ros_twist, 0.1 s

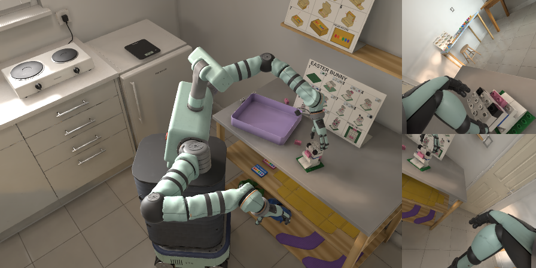R 379 -420 212, 0 0 -100, 99 17 0, 81, tips 13 -10 103, 18 89 104, 3 90 105. L 615 61 130, 0 -1 -100, -43 90 -1, 67, tips 13 -2 104, 18 -82 105, 3 -81 105. Base. Camera 245 -1100 1298, -10 71 -70, 99 9 -5

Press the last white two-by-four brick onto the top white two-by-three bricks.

right_twist: {linear: {x: -0.003, y: -0.002, z: 0.000}, angular: {x: 0.00, y: 0.00, z: 0.00}}
right_gripper: {position: 0.081}
right_thumb: {thumb_x: 0.000, thumb_y: 0.000, thumb_z: 0.000}
right_index: {index_x: 0.000, index_y: 0.000, index_z: 0.000}
right_middle: {middle_x: 0.000, middle_y: 0.000, middle_z: 0.000}
left_twist: {linear: {x: -0.080, y: 0.139, z: -0.005}, angular: {x: 0.00, y: -0.01, z: 0.09}}
left_gripper: {position: 0.073}
left_thumb: {thumb_x: 0.000, thumb_y: 0.000, thumb_z: 0.000}
left_index: {index_x: 0.000, index_y: 0.000, index_z: 0.000}
left_middle: {middle_x: 0.010, middle_y: 0.023, middle_z: 0.000}
cmd_vel: {linear: {x: 0.000, y: 0.000}, angular: {z: 0.00}}
